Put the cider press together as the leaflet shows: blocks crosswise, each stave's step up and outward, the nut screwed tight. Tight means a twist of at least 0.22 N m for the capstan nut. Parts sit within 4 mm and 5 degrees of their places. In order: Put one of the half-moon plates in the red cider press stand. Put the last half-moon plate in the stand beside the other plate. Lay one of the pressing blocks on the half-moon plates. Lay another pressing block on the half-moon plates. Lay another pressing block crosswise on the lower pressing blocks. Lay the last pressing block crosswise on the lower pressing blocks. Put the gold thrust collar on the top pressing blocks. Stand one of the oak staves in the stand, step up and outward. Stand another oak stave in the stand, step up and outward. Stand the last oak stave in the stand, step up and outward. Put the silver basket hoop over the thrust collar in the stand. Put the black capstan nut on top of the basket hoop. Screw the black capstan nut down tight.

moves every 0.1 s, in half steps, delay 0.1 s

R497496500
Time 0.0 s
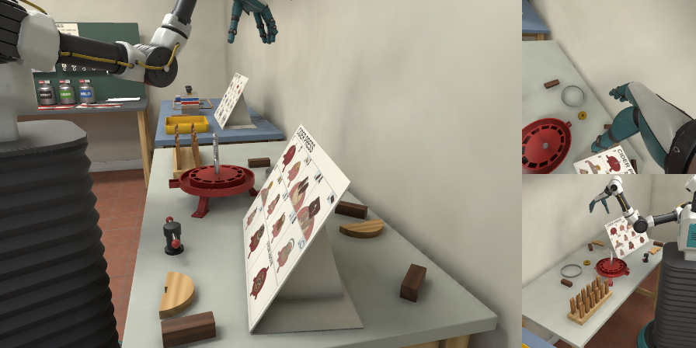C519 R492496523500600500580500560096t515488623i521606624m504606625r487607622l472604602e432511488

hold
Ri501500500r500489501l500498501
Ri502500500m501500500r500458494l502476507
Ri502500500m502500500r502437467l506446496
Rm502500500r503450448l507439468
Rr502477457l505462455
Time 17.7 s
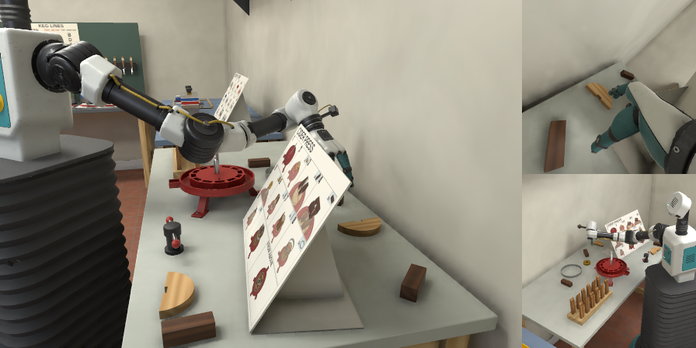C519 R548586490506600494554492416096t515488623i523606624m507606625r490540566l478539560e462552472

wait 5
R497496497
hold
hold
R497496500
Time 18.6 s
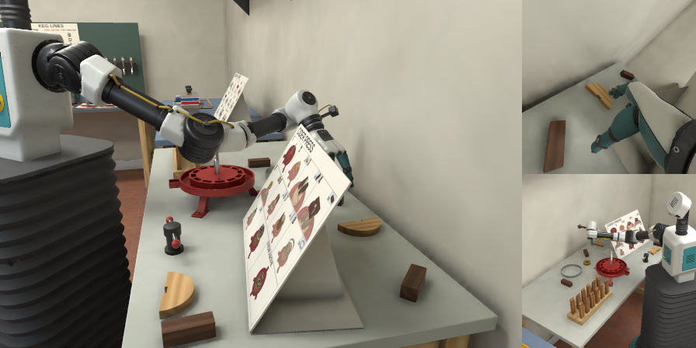C519 R548586490506600494554492416096t515488623i523606624m507606625r490540566l478539560e462552472

Rt502511502i499512495m497515496
Rt503521503i500511495m498517495
Rt504534504i500510495m498515495
Rt503537503i500507496m499510497
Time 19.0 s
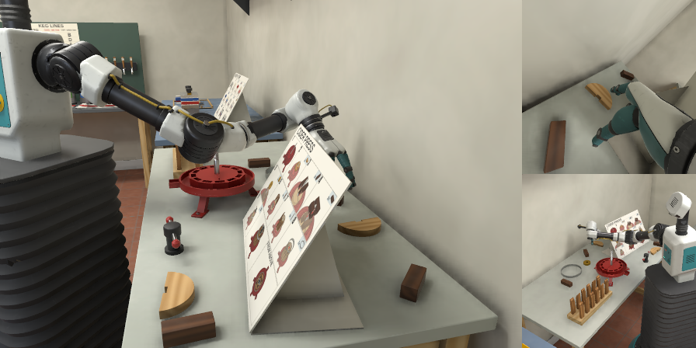C519 R548586490506600494554492416096t518507627i523614621m504622621r490540566l478539560e462552472

Rt504541497
Rt505541488i500507496m500506498
Rt504530489i501507496m500504499
Rt503522487i501507496
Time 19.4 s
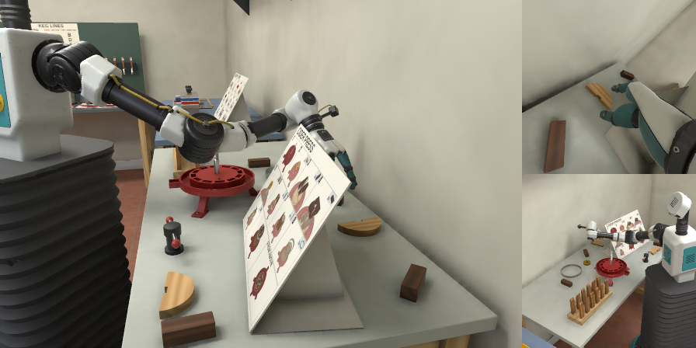C519 R548586490506600494554492416053t524557620i523620617m504631619r490540566l478539560e462552472

Rt503517485i501506496
Rt503514484
Rt502511485
Rt501506490
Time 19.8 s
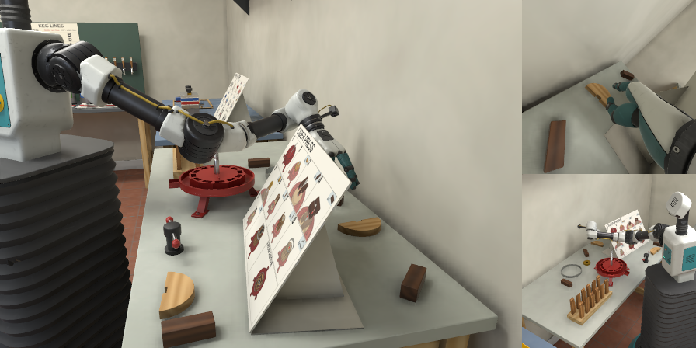C519 R548586490506600494554492416037t527576601i524624615m504632619r490540566l478539560e462552472

hold
Rt505473521i501506495
Rt507467524
Rt509468519
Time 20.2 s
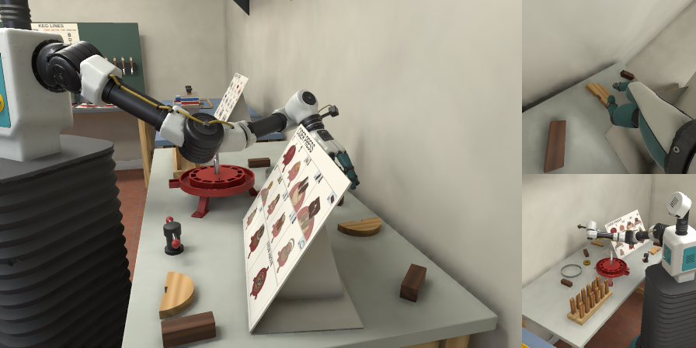C519 R548586490506600494554492416055t531559615i524626613m504632619r490540566l478539560e462552472

Rt510464510i500505496
Rt510457506i500505496
Rt509457501
Rt511461493
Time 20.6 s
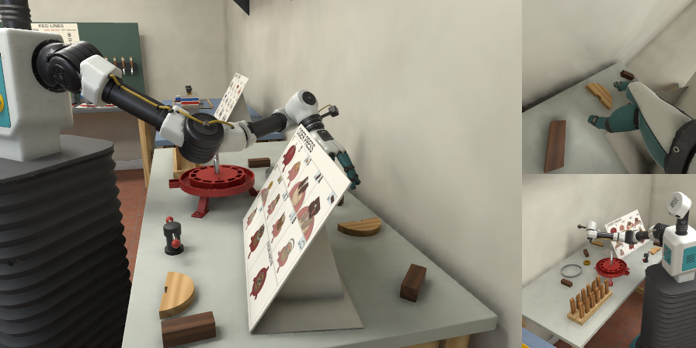C519 R548586490506600494554492416096t543510626i524629612m504632619r490540566l478539560e462552472

Rt513476491
hold
Rt512496494
Rt515500493
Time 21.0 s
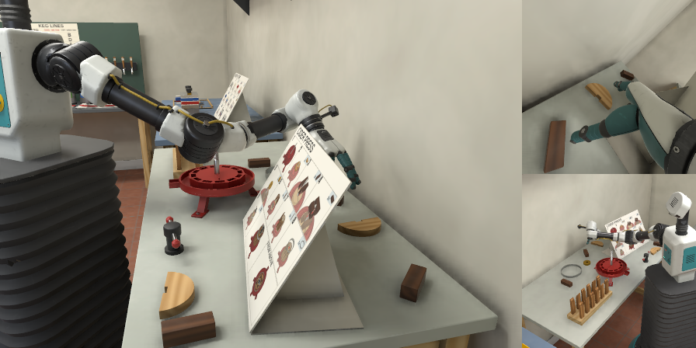C519 R548586490506600494554492416096t557487616i524629611m504632619r490540566l478539560e462552472

Rt515501493
Rt512502494
Rt512502493
R497496497t513503492 B502502499
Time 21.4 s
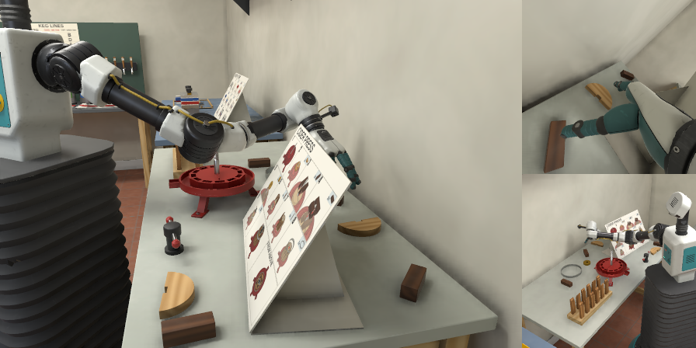C519 R548586490506600494554492416096t575489608i524629611m504632619r490540566l478539560e462552472

R500496497t511502493 B504503497
R501496499501498499500t511503492 B506505495
R503496497t512504490 B507507494
R504496496500498500500t513505489 B509508493
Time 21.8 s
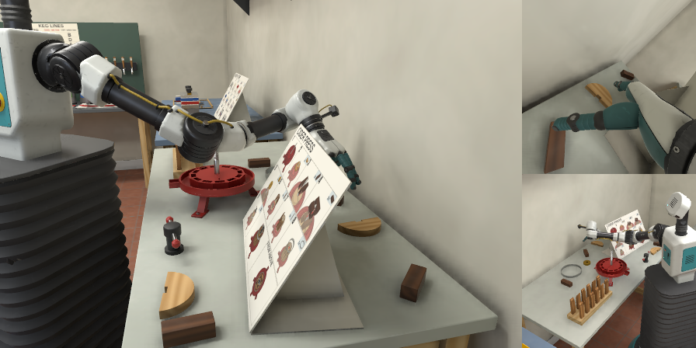C519 R548586490506600495554492416096t589492599i524629611m504632619r490540566l478539560e461552473

R504494496500496500500t512505489 B510509493
R506496494t510505489 B511510492
R506496494499496499500t511506487 B511510491
R506496494499496499500t510506487 B512510491
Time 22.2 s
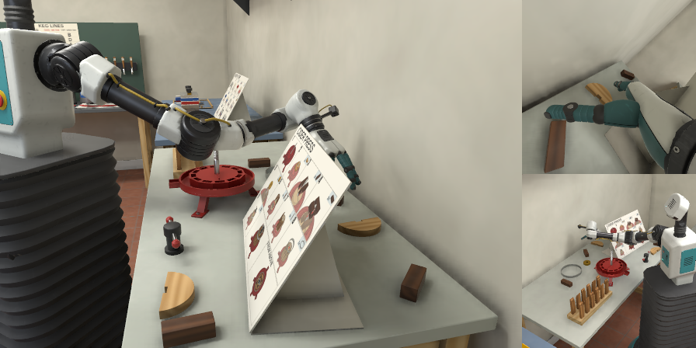C519 R548586490506600495554492416096t605500582i524629611m504632619r490540566l478539560e459552476

R506496494500496500500t508505488 B512511491
R506496494t508506486i500502499 B511511491
R504494496500496500500t507507485 B510510492
R504496493t507507485i500500499 B510508493
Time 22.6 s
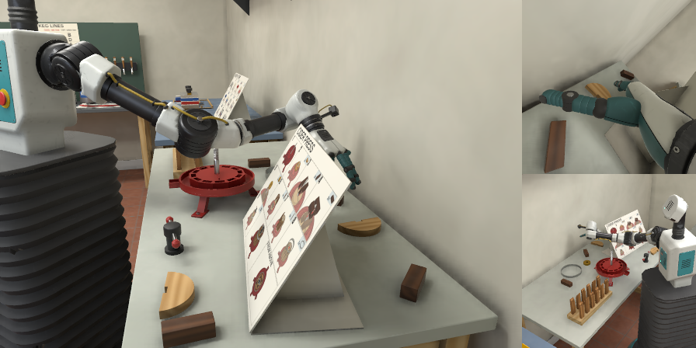C519 R548586490506600495553492416096t615507567i524630610m504632619r490540566l478539560e458551479

R504496493t505507486 B508507494
R503498497501498499500t504506489 B507506495
R500496497t503507487 B505505496
Ri500500501
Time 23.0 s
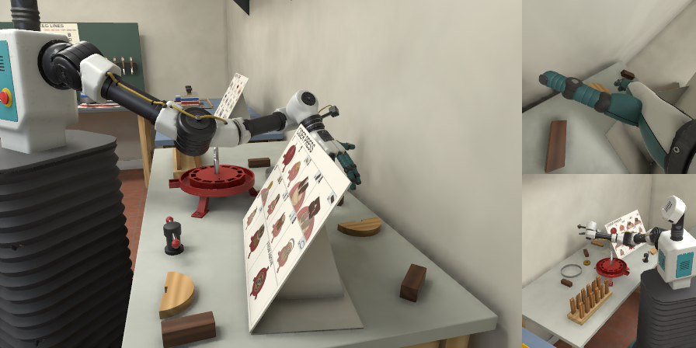C519 R548587490506600495554492416096t622515550i524630610m504632619r490540566l478539560e456551482

hold
hold
hold
hold
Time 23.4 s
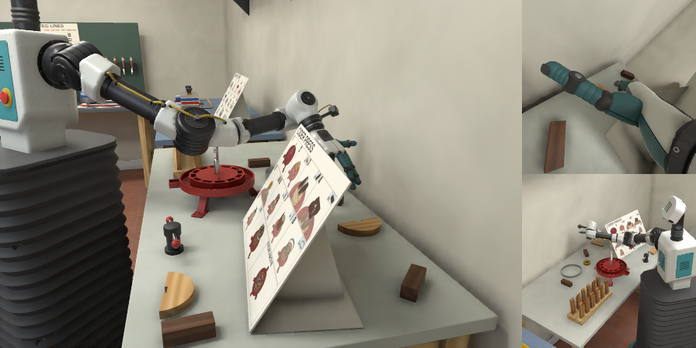C519 R548586490506600495554492416096t623519542i524630611m504632619r490540566l479539560e456551482

hold
R496494498
R496494498e503504500
Re506508494
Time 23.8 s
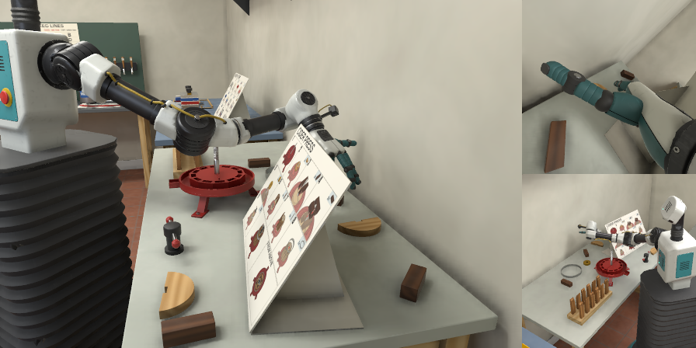C519 R548586490507600495554492416096t623519542i524630611m504632619r490540566l479539560e456551482

R496496498e507514493
Re510514490
R497492500e510516488
Re512518486
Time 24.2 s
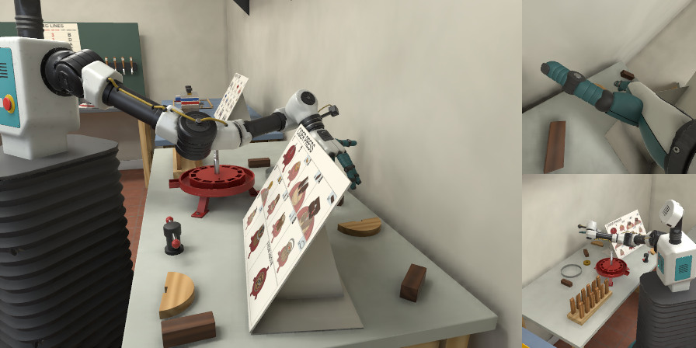C519 R548586490507600495554492416096t623519542i524630611m504632619r490540566l479539560e457553480

Re513516485
Re513512485
Re512508483
Re510504485
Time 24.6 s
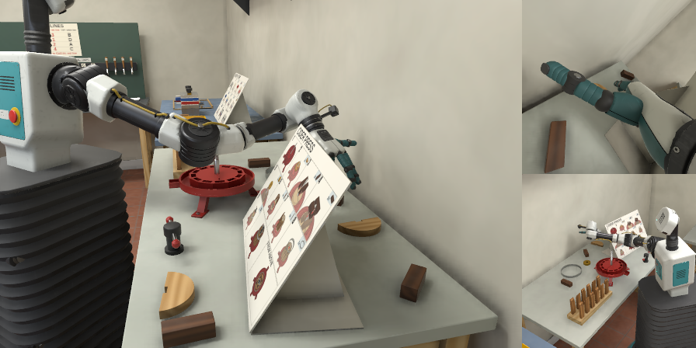C519 R548586490507600495554492416096t623519542i524630611m504632619r490540566l479539560e460556476

R494496497e509502486
Re507498487
R496498498e506498489
R496498498
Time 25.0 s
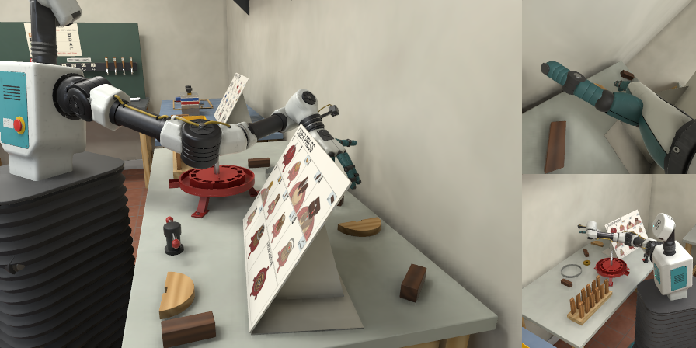C519 R548586490507600495554492416096t623519542i524630611m504632619r490540566l479539560e461556473

hold
hold
hold
hold
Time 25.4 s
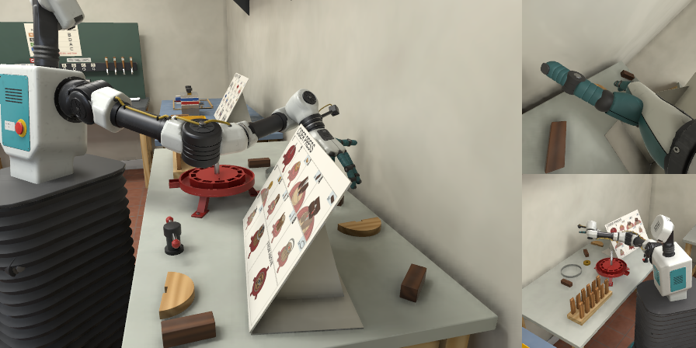C519 R548586490507600495554492416096t623519542i524630611m504632619r490540566l479539560e462555472

hold
R500510486499500501500
R508526470
R518546452494500503500
R524558441491500503500
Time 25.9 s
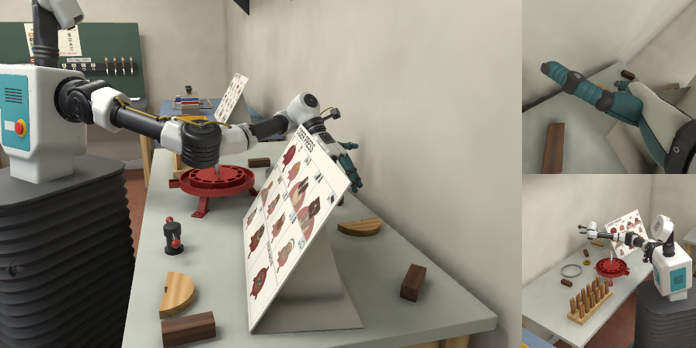C519 R550590486506600494554492416096t623519542i524630611m504632619r490540566l479539560e462558473

R527568438493500504500
R527566436493498501500
R521556447493498501500
R512544464
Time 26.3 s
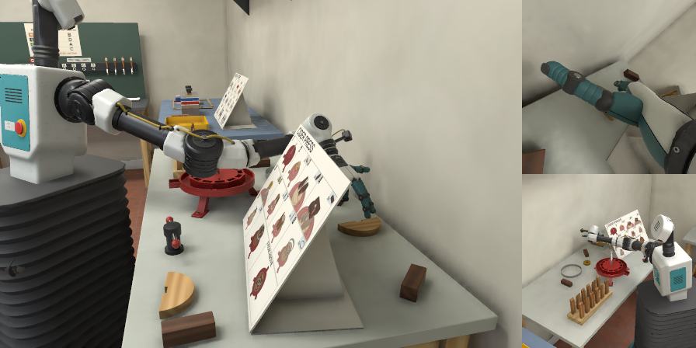C519 R557604473503599489554489417096t623519542i524630611m504632619r490540566l479539560e461566481

R503538483497500500500
R497534494
R493522504500500500500
R490506510504500502500
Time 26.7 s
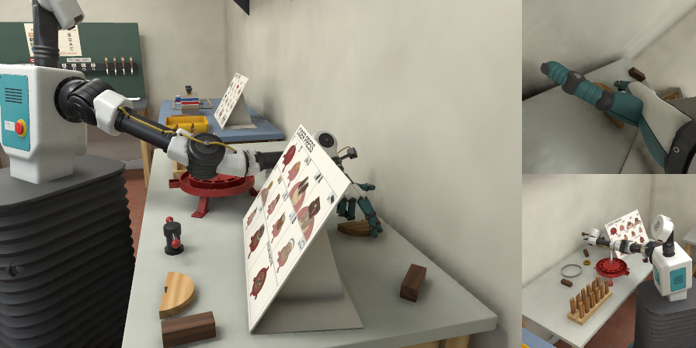C519 R558612470502599488555489417096t623519542i524630611m504632619r490540566l479539560e462569486

R488494517507500504500
R485488522510500504500
R482486528511502506500
R482484531513502507500i501503497
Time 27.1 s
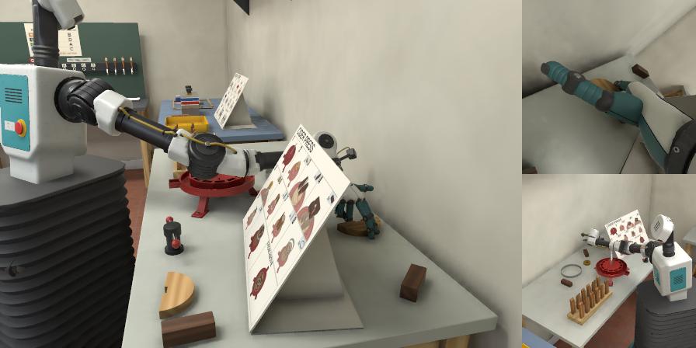C519 R557612475499600493555495417096t623519542i524630611m504632619r490540566l479539560e462568486

R484484532513500507500i501506495
R482486531513500507500
R481486529514500509500i501506495
R482484531514500509500i500499501
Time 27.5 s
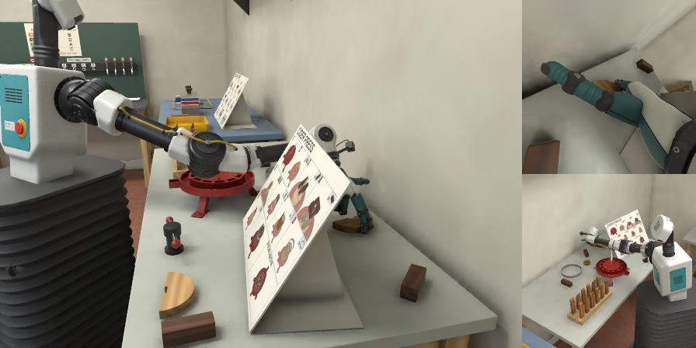C519 R554610481493600502554505416096t623519542i525635606m504632618r490540566l479539560e462567487

R484484532513500507500i499496504m501499500
R484486532510502507500i499495504
R481490535508502506500i499496503
R479494536i500495504
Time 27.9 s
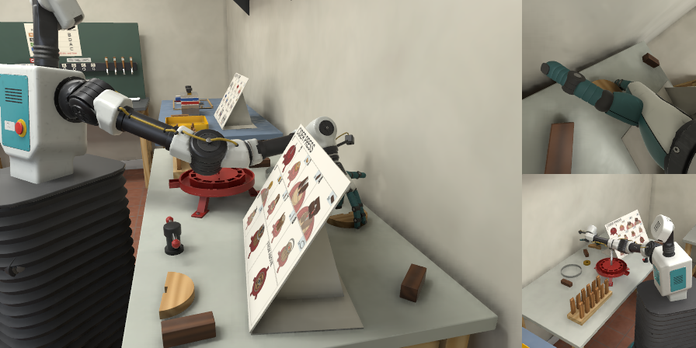C519 R552608488488599510553515416096t623519542i524632609m505631618r490540566l478539560e463566489

R479496533i500495504m499501500
R481496529i500495504
R487496518i500498501
Ri501503497
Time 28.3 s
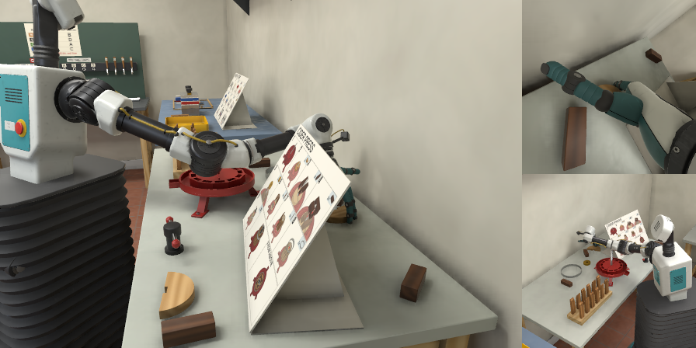C519 R549608496487599511553516417096t623519542i524627613m504632618r490540566l479539560e462568489

Ri501506495
R496496498i501506495
R496492498i500506495
R496476496i500504497
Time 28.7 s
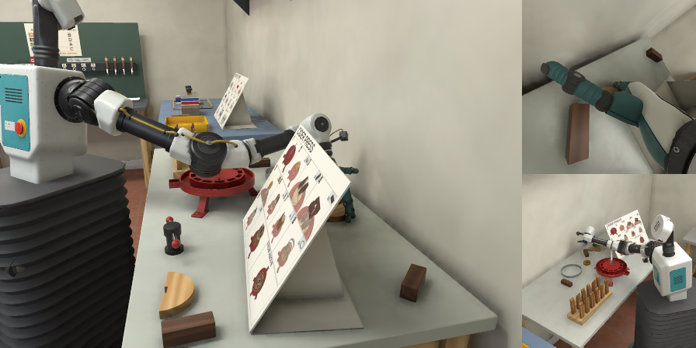C519 R548608496487599511553516417096t623519542i525629612m504632618r490540566l479539560e462568489

R496458493
R492446497499502496500i500501499
R483446502497504491500i500499501
R470458512495508486500
